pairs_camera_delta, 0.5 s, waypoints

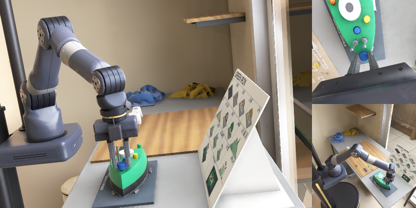R -92 156 1081, 12 97 23, 99 -12 -2, 24. Base. Camera 1269, -12 -97 -22

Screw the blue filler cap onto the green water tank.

position x=+0 y=+2 z=+0 rotation rx=+7.6 ry=+61.0 rz=+13.9 grip=-11 | base forward=+0 left=+0 turn_left=+0.0
